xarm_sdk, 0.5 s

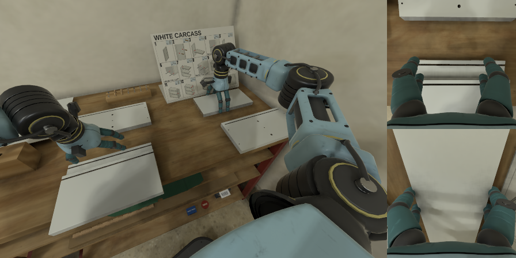R 533 -478 15, 0 0 -100, 97 -24 0, 112, tips 19 -70 128, 19 72 128, -19 72 127, -19 -70 128. L 500 37 76, 36 -9 -93, -24 -97 0, 112, tips 19 66 131, 19 -66 131, -19 -66 131, -19 66 131. Base. Head -35 46. Camera 119 -47 438, 57 -40 -72, -57 -82 0
right.set_servo_cartesian([533.2, -478.0, 15.0, -179.9, 0.0, 75.9])
right.set_gripper_position(850)
right.move_thumb(18.7, -70.0, 127.7)
right.move_index(18.6, 71.7, 127.5)
right.move_middle(-18.6, 71.6, 127.3)
right.move_ring(-18.6, -70.3, 128.2)
left.set_servo_cartesian([500.4, 37.1, 76.5, 179.8, -21.8, -13.8])
left.set_gripper_position(850)
left.move_thumb(18.6, 66.1, 131.0)
left.move_index(18.6, -66.1, 131.0)
left.move_middle(-18.6, -65.6, 131.3)
left.move_ring(-18.6, 65.8, 131.5)
base.move(0.0, 0.0, 0.0)
head.move(-35.0, 46.2)

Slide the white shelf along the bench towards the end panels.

right.set_servo_cartesian([529.0, -445.2, 10.8, -180.5, 0.0, 77.7])
right.set_gripper_position(840)
right.move_thumb(18.8, -32.1, 133.9)
right.move_index(18.6, 10.0, 130.4)
right.move_middle(-18.6, 11.1, 130.1)
right.move_ring(-18.6, -9.7, 130.0)
left.set_servo_cartesian([500.7, 36.8, 76.3, 179.8, -21.7, -13.8])
left.move_middle(-18.6, -66.1, 131.0)
left.move_ring(-18.6, 66.3, 130.7)
base.move(0.0, 0.1, 0.0)
